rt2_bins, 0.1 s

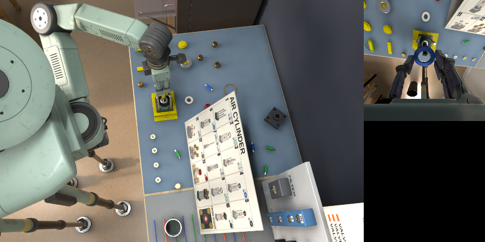R 508 70 1036, 0 0 -100, -16 -99 0, 48. Base. Camera 368 -359 1938, 16 29 -95, 91 -42 2

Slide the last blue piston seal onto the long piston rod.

0 128 128 127 128 128 128 166 128 128 128
